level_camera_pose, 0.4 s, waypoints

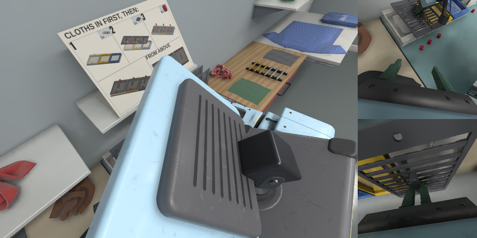R -307 722 419, -41 82 40, -69 1 -72, 13. L -269 668 133, -1 75 66, 100 -1 2, 79. Base. Camera 821, -7 76 65, 100 9 0
R423681355459582540431501428013 L433667283499575566600499502079 B500500500

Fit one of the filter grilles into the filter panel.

R416681352459582540431501428000
